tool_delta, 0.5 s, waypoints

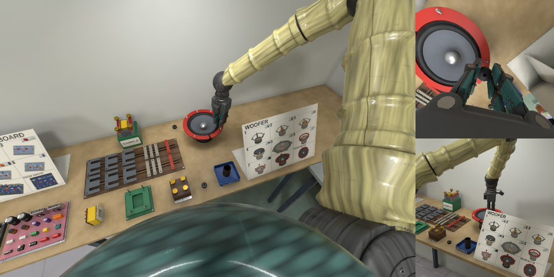R 63 667 640, 0 100 1, 77 0 -63, 24. Base. Head -19 52. Camera 848, 0 79 62, 100 0 0

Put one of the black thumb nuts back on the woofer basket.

R506502514500500500494 B500500500
